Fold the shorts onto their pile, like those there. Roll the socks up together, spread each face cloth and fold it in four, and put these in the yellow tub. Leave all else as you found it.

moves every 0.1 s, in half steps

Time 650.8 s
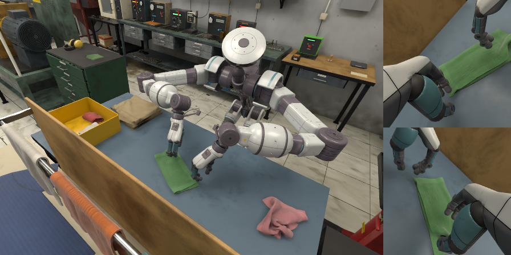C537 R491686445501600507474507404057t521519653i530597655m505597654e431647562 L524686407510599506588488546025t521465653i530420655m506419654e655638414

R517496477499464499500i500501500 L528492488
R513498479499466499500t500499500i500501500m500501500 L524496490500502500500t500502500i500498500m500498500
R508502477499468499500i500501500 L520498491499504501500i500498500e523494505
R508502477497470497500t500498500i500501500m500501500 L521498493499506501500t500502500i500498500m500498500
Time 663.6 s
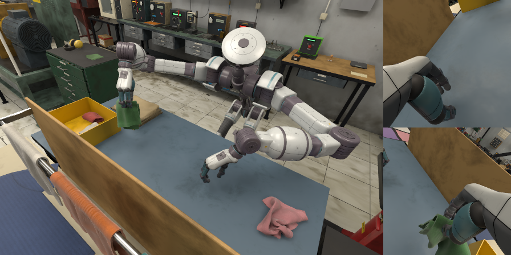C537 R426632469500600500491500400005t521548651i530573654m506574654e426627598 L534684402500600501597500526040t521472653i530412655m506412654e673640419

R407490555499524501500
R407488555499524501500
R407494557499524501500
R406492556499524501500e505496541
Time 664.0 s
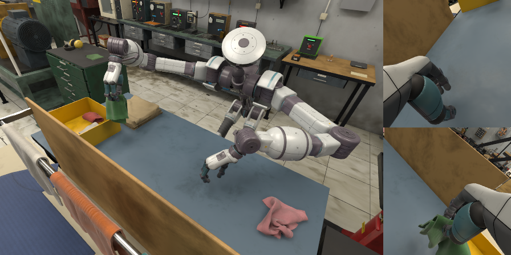C537 R408630480500600498475498403005t520549651i530572654m506575654e427628607 L535684402500600501597500526040t521472653i530412655m506412654e673640419

R406494556499524501500
R407494557499524501500
R409496556499524501500i499482493m500491496
R410496554499522504500t505523491
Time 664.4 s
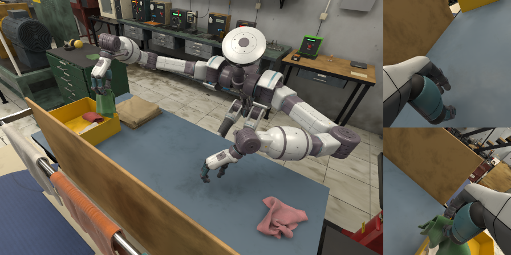C537 R389629491500600497459497409005t519549651i530572654m506575654e428628614 L535684402500600501597500526040t521472653i530412655m506412654e673639419

R409496553499522504500e503494523
R411496553497520503500
R413496554497520503500
R411500556497520503500
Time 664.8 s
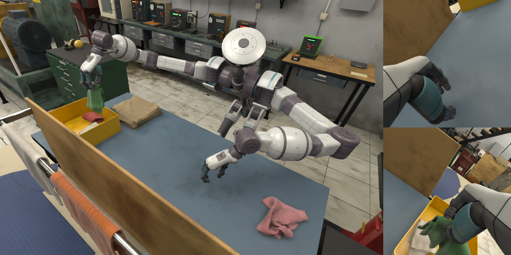C537 R371628502498600496447495416005t519548651i530571654m506575654e428628618 L535684402500600501597500526040t521472653i530412655m506412654e673640419

R406504559497522503500
R403506562497522503500e502496513
R406510562499520504500e503494514
R417512553499518504500
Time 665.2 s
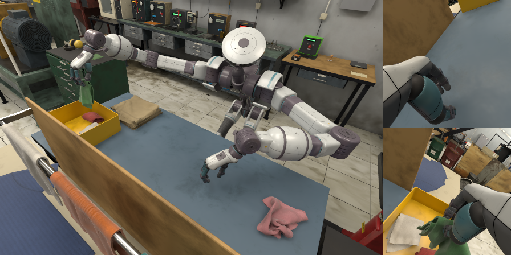C537 R352630514496600495435493424005t518548651i530571654m506575654e429628621 L534684402500600501597500526040t521472653i530412655m506412654e673640419

R432516540499514504500
R456522519
R475532503500504503500
R489546492
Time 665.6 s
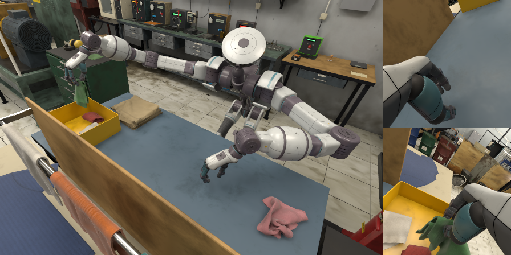C537 R341634519494600494431492429004t518549651i530571654m506575654e429629621 L535684402500600501597500526040t521472653i530412655m506412654e673640419

R491560492
R493566490
R491562492
R496550493
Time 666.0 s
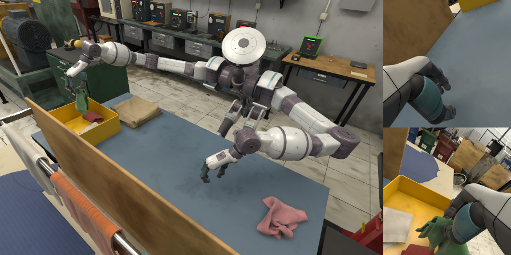C537 R340646518494600494430492429004t518549651i530571654m506575654e429633622 L534684402500600501597500526040t521472653i530412655m506412654e673640419

R496534496
R499518499
hold
hold
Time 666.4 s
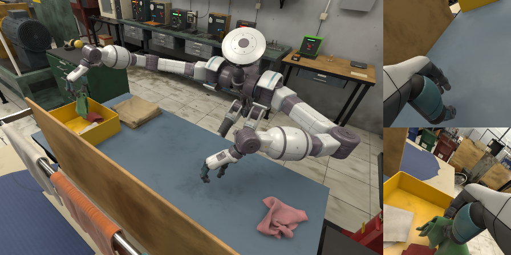C537 R339651517494600494430492429004t518549651i530571654m506575654e429635623 L535684402500600501597500526040t521472653i530412655m506412654e673640419

hold
hold
hold
hold
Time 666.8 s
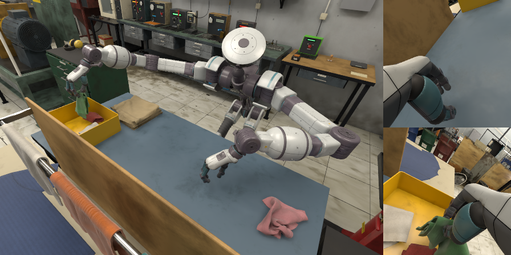C537 R339651517494600494430492429004t518549651i530571654m506575654e429635623 L535684402500600501597500526040t521472653i530412655m506412654e673640419

hold
hold
hold
hold
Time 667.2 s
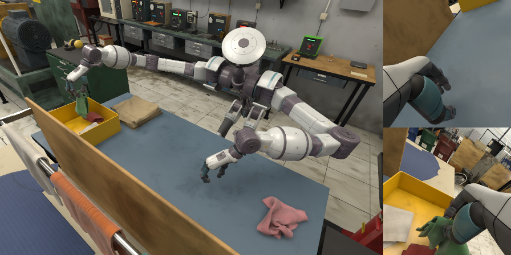C537 R339651517494600494430492429004t518549651i530571654m506575654e429635623 L535684402500600501597500526040t521472653i530412655m506412654e673640419

hold
hold
hold
hold
R497516497
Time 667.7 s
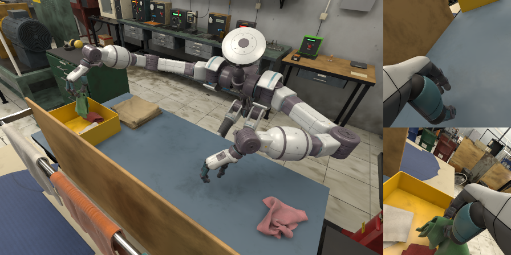C537 R339651517494600494430492429004t518549651i530571654m506575654e429635623 L535684402500600501597500526040t521472653i530412655m506412654e673640419

R493534493e499502499
R486558486501502499500e496508487
R479568479503502497500e496510479
R471578469504500496500
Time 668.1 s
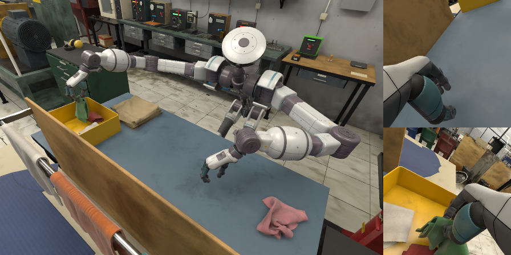C537 R337661515495600495430493429004t518548651i530571654m506575654e429636621 L535684402500600501597500526040t521472653i530412655m506412654e673639419

R466580464504500496500
R457576455506500494500m500490496
R451574449507500496500
R447572445506500497500
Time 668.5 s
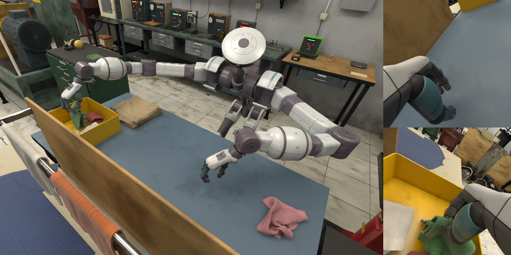C537 R329676507500600499430499429005t518548651i530571654m506575654e426640606 L535684402500600501597500526040t521472653i530412655m506412654e673640419

R449572447
R454568452
R460560458
R467546468
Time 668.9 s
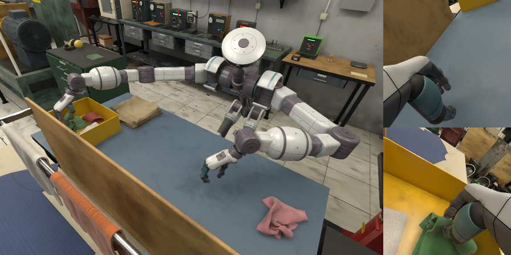C537 R320690497501600500430501429004t518548651i530571654m506575654e426643585 L534684402500600501597500526040t521472653i530412655m506412654e673640419

R474534475
R483524483
R490516490
R494508494
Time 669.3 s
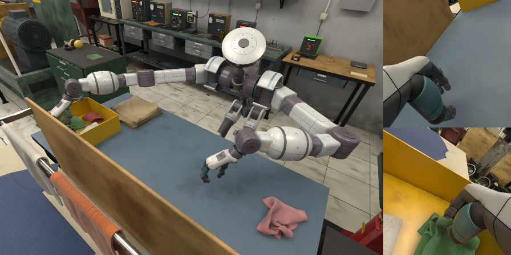C537 R316695493500600500430500429004t518548651i530571654m506575654e428644574 L535684402500600501597500526040t521472653i530412655m506412654e673640419

hold
hold
hold
R500492500
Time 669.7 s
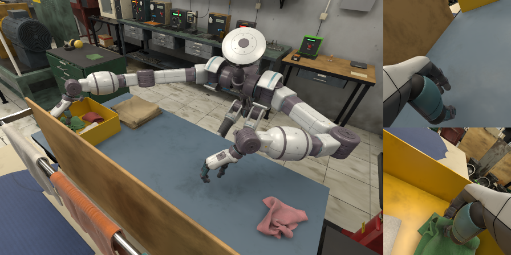C537 R316695493500600500430500429004t518548651i530571654m506575654e428644573 L535684402500600501597500526040t521472653i530412655m506412654e673640419

R503480503500498500500
R504466504500496500500
R506458508500496500500e496478518
R509452511500496500500
